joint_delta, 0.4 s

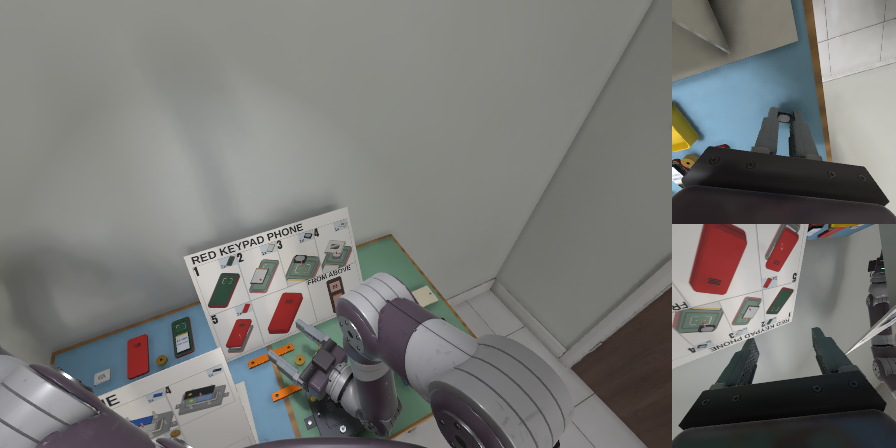R joints -37 28 70 98 -18 -106 -4, 339 105 186, 59 81 0, -81 59 1, 75. L joints 66 51 25 73 -1 30 -67, 240 608 39, -1 1 -100, 2 100 1, 19. Torso joints 803. Base. Camera 23 4 831, 72 0 -69, 0 -100 0

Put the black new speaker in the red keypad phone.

R500500500500500501500500 L378452514542506492710497 B500500500
